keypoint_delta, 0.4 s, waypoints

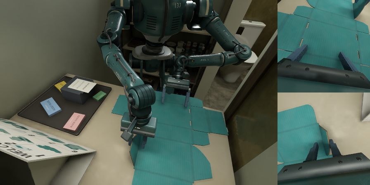R 11 478 257, -4 99 -14, -98 -1 20, 37. L 200 511 499, -14 73 -67, -98 0 21, 105. Base. Camera 529, 3 67 74, 100 -4 0

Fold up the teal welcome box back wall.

R507513506472498493524499483 L501512498495505510502505503
